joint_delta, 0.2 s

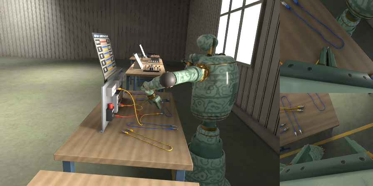R joints 8 100 5 138 111 -78 50, 387 -324 1068, 38 15 -91, 38 -93 1, 110. L joints 99 81 -116 118 138 -74 -68, 319 287 921, -22 -54 -81, -93 36 1, 4. Torso joints 332. Base. Camera -351 1580 1429, 53 -81 -27, -83 -56 4

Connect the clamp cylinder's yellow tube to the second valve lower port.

R499500500500500500500500 L496498500497498504497507 B500500500
